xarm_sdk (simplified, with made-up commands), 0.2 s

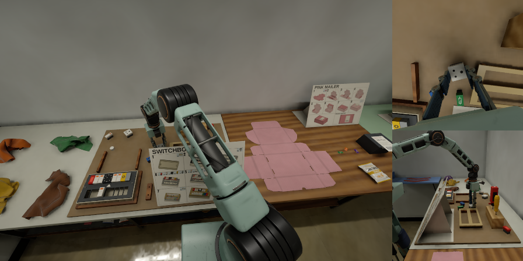R 576 308 56, 0 0 -100, 40 -92 0, 43. Base. Camera 0 129 780, 69 -5 -73, -8 -100 0
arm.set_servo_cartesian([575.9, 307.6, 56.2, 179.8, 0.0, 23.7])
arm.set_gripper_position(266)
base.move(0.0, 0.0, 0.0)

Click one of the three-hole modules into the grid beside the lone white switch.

arm.set_servo_cartesian([575.9, 307.5, 56.1, 179.8, -0.1, 23.7])
arm.set_gripper_position(212)
